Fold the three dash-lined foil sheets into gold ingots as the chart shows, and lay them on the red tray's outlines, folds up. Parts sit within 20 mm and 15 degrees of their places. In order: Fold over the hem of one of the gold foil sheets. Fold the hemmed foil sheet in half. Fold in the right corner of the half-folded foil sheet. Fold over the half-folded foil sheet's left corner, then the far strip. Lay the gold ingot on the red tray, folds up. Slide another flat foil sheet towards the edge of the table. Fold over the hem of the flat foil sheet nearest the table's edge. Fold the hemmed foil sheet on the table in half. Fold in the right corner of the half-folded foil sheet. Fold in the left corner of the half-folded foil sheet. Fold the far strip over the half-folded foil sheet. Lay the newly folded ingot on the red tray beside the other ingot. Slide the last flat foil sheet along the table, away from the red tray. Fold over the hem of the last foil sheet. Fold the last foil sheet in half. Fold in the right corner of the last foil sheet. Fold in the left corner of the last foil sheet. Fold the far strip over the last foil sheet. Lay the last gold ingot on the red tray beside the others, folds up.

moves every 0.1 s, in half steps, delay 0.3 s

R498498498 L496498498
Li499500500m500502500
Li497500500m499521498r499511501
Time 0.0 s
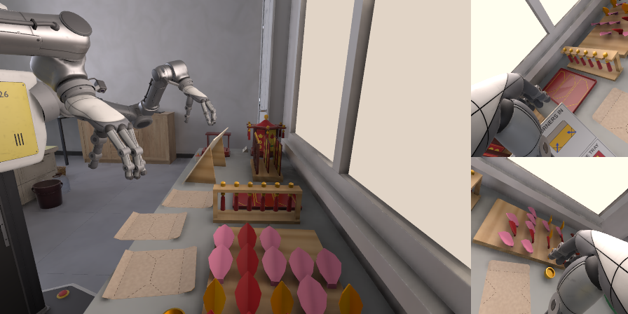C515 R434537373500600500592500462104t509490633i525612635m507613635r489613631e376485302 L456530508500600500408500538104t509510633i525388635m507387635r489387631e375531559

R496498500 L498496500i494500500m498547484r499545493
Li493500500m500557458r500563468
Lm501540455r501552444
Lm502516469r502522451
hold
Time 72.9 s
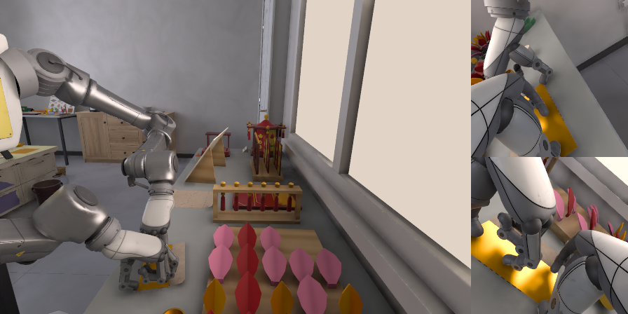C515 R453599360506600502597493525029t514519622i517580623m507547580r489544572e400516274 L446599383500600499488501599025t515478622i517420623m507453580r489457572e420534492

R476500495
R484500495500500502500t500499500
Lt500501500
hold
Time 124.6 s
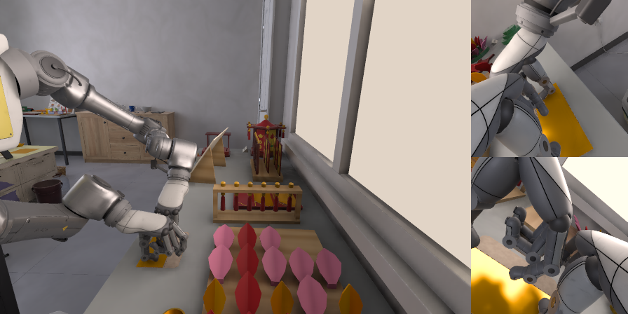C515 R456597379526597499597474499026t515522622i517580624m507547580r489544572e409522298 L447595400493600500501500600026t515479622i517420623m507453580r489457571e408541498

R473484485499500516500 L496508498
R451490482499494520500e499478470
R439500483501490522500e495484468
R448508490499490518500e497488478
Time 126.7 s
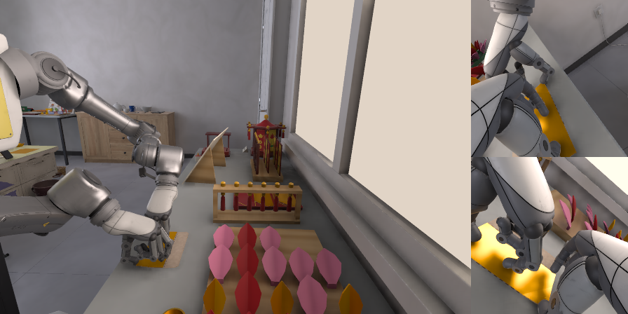C515 R445598376510599500599490506028t515520622i517580624m507547580r489544572e408518291 L443599400500600499501501600026t515479622i517420624m507453580r489457571e401545500

R496500500 Li500497501
Li499497501
hold
Li499496501
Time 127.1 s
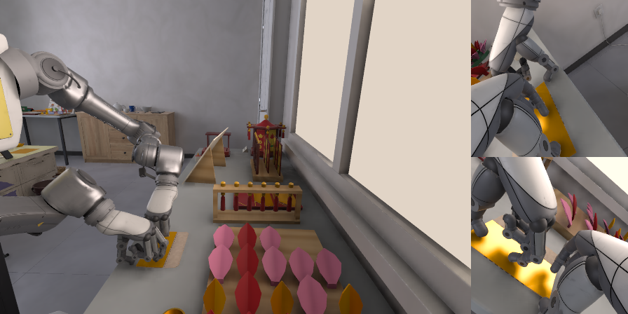C515 R443598376509600500599491506026t515522622i517580624m507547580r489544572e408519291 L443599400500600499501501600026t515479622i517420624m507453580r489457571e401545500

R500500498
R502504498500498498500
R508506498500496496500
R514504499
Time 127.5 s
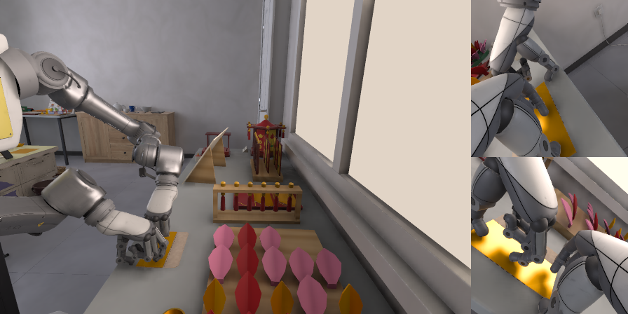C515 R442598376509600500599491506026t515522622i517580624m507547580r489544572e408519291 L443599400500600499501501600026t515479622i517420623m507453580r489457571e401545500

R516498497502500496500
R510492498502500490500e500500500 Lt500500501
R502488498501500484500
R498486500501500480500
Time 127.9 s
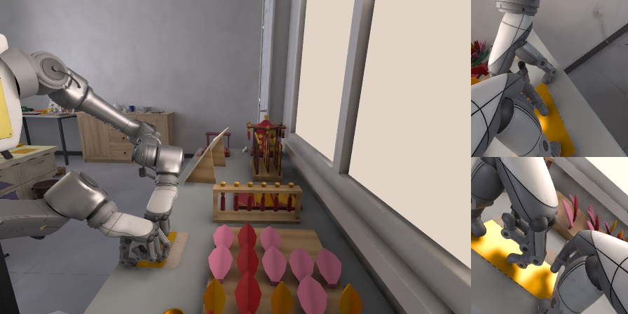C515 R445599376511599501599489508028t515520622i517580624m507547580r489544572e407519291 L443599400500600499501501600026t515479622i517420623m507453580r489457571e401545500

R498484502503500476500
R498484504503500476500t501503500
R500484504501500480500
R504486506501500484500e502504510 Lt500501500i500498501
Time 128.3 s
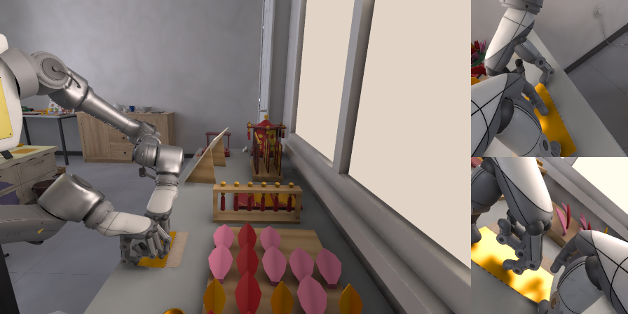C515 R446596376524597502597475508029t515519622i517580624m507547580r489544572e406522290 L443599400500600499501501600026t515478622i516419623m507453580r489457571e401545500

R500490504t501503500
R488498499500500502500
R480506493500500508500t500501500 Li500499502
R484508489499500512500t500499500
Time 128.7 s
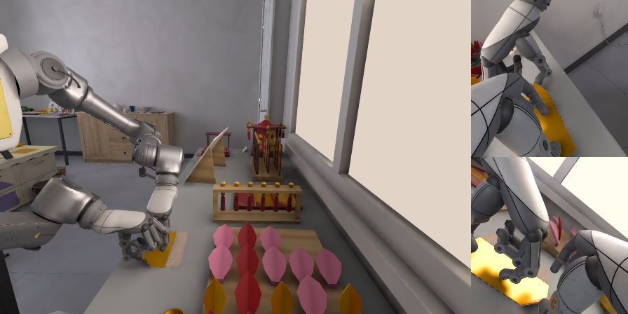C515 R447593377535594502593465507027t515521622i517580624m507547580r489544572e406523291 L443599400500600499501501600026t515479622i516419623m507453580r489457571e401545500

R490508490500500510500
R494502496500500506500
Rt500499500
R498498500
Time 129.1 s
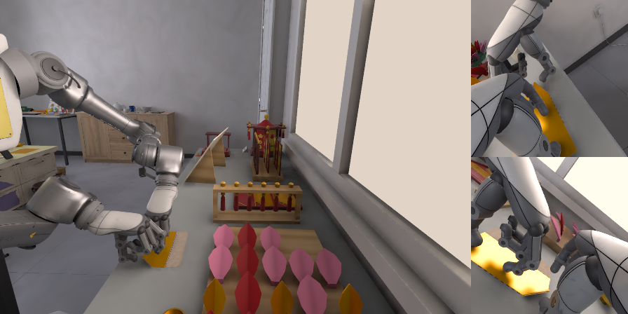C515 R444595376529596502595471507026t515522622i517580624m507547580r489544572e406523290 L443599400500600499501501600027t515479622i517420624m507453580r489457571e401545500

hold
R502504498500498500500
R508510496500494502500 Li500499501
R514512499500494504500
R518506505e508490506
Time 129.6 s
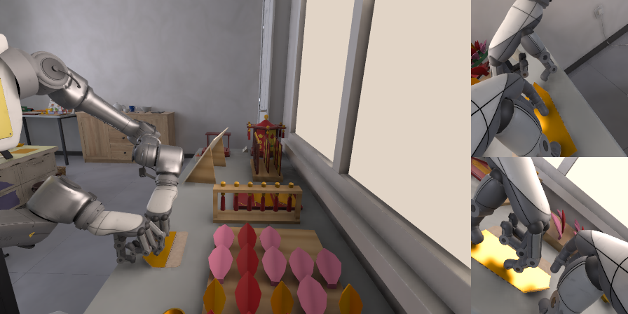C515 R444595376528596502596472508027t515521622i517580624m507547580r489544572e405523290 L443599400500600499501501600027t515479622i517420624m507453580r489457571e401545500

R519494513e511488514
R523486521e513486519 Lt500499500
R525486521
R523494519
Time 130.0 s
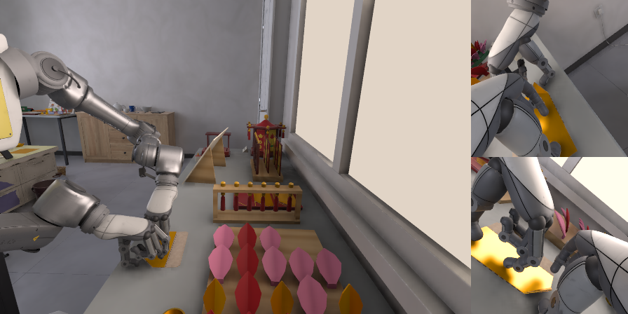C515 R446597376526597502596474511027t515521622i517580624m507547580r489544572e406522290 L443599399500600499501501600027t515479622i517420624m507453580r489457571e401545500

R517502513 L496504502
R510510506 L496500504i500499500
R504510502 L496496508502488500500
L498490510500466500500
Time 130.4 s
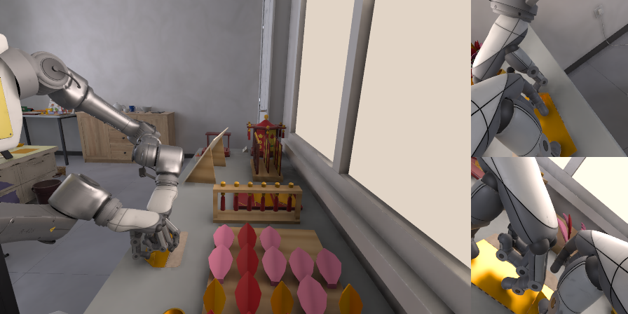C515 R452596381525597502596474511027t515521622i517580624m507547580r489544572e408520295 L443599400500600499501501600026t515479622i517419624m507453580r489457571e401545500

R496498498500498498500 L496486510500450498500i500501500
R494490496498494500500 L495486512500444498500
R490484492496482502500e507468482 L497488512498442498500
R487482487490462504500e511442472 L495490512498442496500
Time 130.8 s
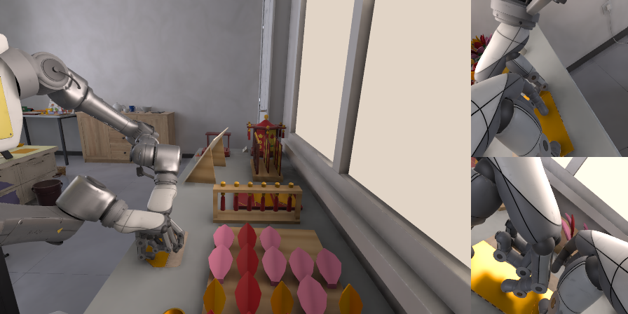C515 R454597381525597502596475511027t515521622i517580624m507547580r489544572e408521295 L443598401500600499490501599027t515479622i516418624m507453580r489457571e397546501

R481486487486450503500e509434466 L495492514500444496500
R474490491484444505500e509436474 L495494514500444496500
R470496493484444505500e509440482 L493496514498444498500
R470500495484444505500 L495496516498442498500
